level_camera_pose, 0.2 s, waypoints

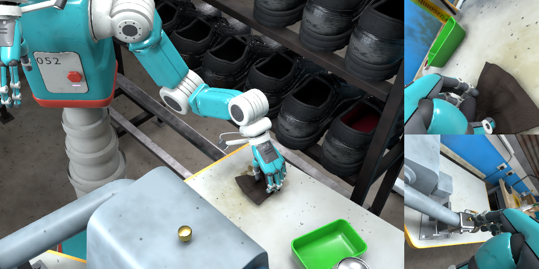R -251 442 524, 0 100 0, 0 0 -100, 63, tips 10 -8 81, 14 69 82, 3 70 83, -8 70 80, -19 69 68. L 131 780 616, 1 100 -2, -56 2 83, 28, tips 11 -12 82, 14 -50 83, 3 -49 82, -8 -45 80, -18 -46 72. Camera 1550, 0 72 69, 100 -1 0
R437611381500600500500500400063t500500500i500500500m500500500r500500500l500500500 L533695404501600498444502583028t500500500i500500500m500500500r500500500l500500500

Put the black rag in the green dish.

L535695408501600498444502583028m500499500
